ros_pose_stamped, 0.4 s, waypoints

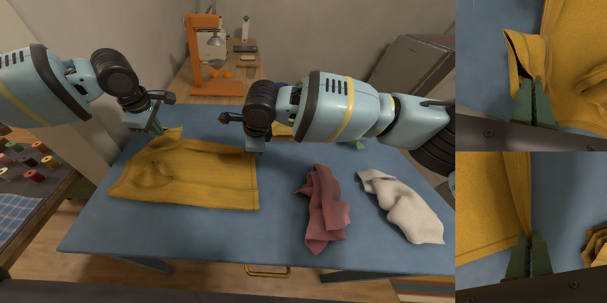R 568 -52 850, 27 0 -96, 96 -2 27, 5. L 594 247 895, 28 0 -96, -96 9 -28, 3. Base. Head 3 48. Camera 218 4 1224, 67 3 -74, 5 -100 0
right_pose: {position: {x: 0.5682, y: -0.0516, z: 0.8498}, orientation: {x: 0.706, y: 0.695, z: 0.097, w: 0.097}}
right_gripper: {position: 0.0052}
left_pose: {position: {x: 0.5935, y: 0.2475, z: 0.8953}, orientation: {x: -0.668, y: 0.731, z: -0.097, w: 0.104}}
left_gripper: {position: 0.0025}
base: {forward: 0.0000, left: 0.0000, turn_left: 0.000}
head: {pan: 0.052, tilt: 0.838}

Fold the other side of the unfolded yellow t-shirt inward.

right_pose: {position: {x: 0.5434, y: -0.0508, z: 0.8500}, orientation: {x: 0.700, y: 0.689, z: 0.131, w: 0.135}}
right_gripper: {position: 0.0070}
left_pose: {position: {x: 0.5356, y: 0.2473, z: 0.8939}, orientation: {x: -0.726, y: 0.659, z: -0.147, w: 0.130}}
left_gripper: {position: 0.0000}
base: {forward: -0.0002, left: 0.0002, turn_left: 0.000}
